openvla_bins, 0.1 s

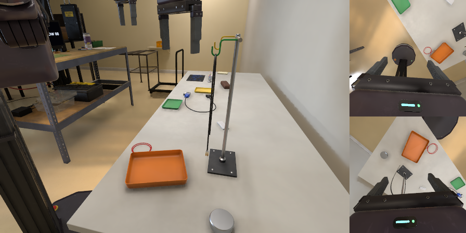R 11 -176 465, 4 89 45, -59 -34 73, 110. L -200 -401 789, 1 90 44, 59 35 -73, 110. Camera 468, -1 -90 -44

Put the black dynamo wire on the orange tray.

129 130 126 132 133 116 162 128 128 128 128 128 128 255
